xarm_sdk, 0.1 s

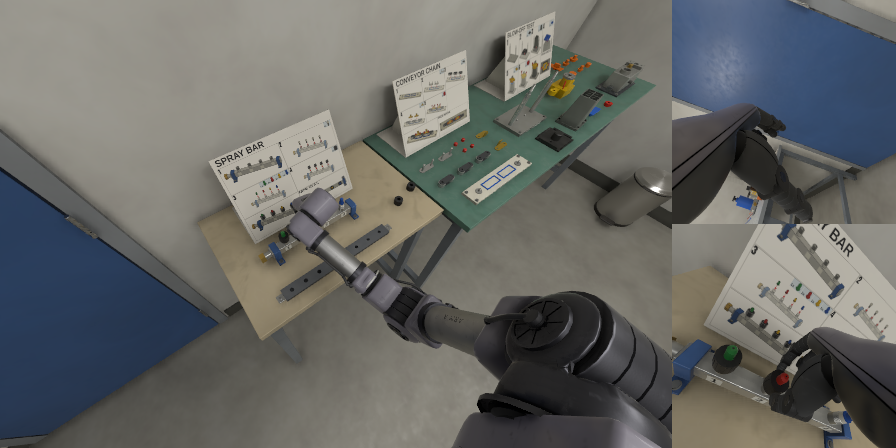R 574 -384 940, -1 -1 -100, 91 -41 0, 18, tips 15 24 124, 22 69 125, 5 45 63, -12 43 56, -28 40 51. L 503 376 929, 42 55 -73, -89 9 -45, 96, tips 15 12 123, 26 -105 124, 5 -106 125, -16 -106 122, -40 -102 103. Base. Head -53 56. Camera 203 -57 1655, 34 -44 -83, -80 -60 0
right.set_servo_cartesian([574.3, -384.2, 940.3, -179.8, 1.0, 65.6])
right.set_gripper_position(156)
right.move_thumb(15.0, 24.3, 123.6)
right.move_index(22.5, 69.1, 125.3)
right.move_middle(5.0, 44.8, 62.6)
right.move_ring(-11.8, 42.6, 55.5)
right.move_little(-27.7, 40.2, 51.2)
left.set_servo_cartesian([502.6, 376.1, 929.3, -148.3, 31.6, -77.8])
left.set_gripper_position(850)
left.move_thumb(15.0, 12.0, 123.1)
left.move_index(25.9, -105.4, 124.4)
left.move_middle(5.0, -106.2, 125.3)
left.move_ring(-16.1, -106.3, 121.7)
left.move_little(-39.7, -102.0, 103.2)
base.move(0.0, 0.0, 0.0)
head.move(-52.9, 56.1)

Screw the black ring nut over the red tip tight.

right.set_servo_cartesian([576.6, -383.6, 940.3, -179.7, 0.3, 93.1])
right.set_gripper_position(152)
right.move_thumb(15.1, 24.2, 123.5)
right.move_index(22.3, 68.3, 125.2)
right.move_middle(5.0, 44.8, 62.5)
right.move_ring(-11.6, 42.7, 55.5)
right.move_little(-27.5, 40.3, 51.1)
left.set_servo_cartesian([502.8, 375.9, 929.4, -148.3, 31.6, -77.7])
